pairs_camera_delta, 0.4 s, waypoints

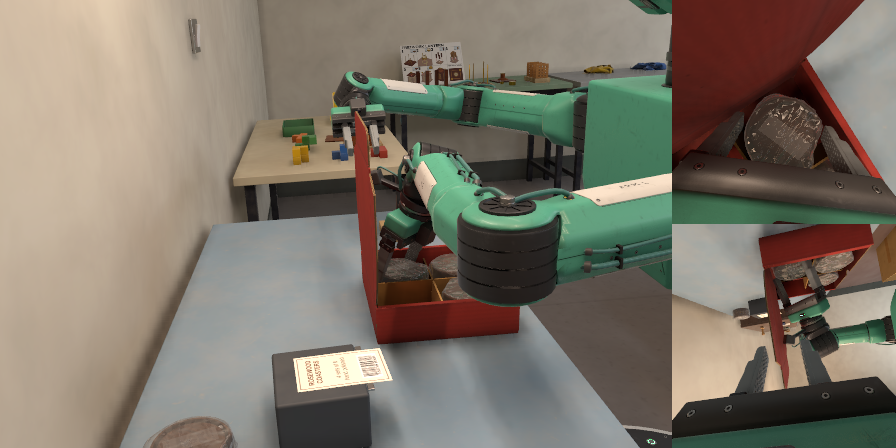R 54 -152 1219, 8 69 -72, 100 -8 3, 40. L 108 75 1105, -24 81 54, 64 -29 71, 96. Base. Camera 492, -6 -94 -32

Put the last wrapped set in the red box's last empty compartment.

R: position x=+0 y=+0 z=+0 | L: position x=+12 y=-24 z=-56 rotation rx=-0.3 ry=-3.0 rz=-1.4 grip=+5 | base forward=+0 left=+0 turn_left=+0.0
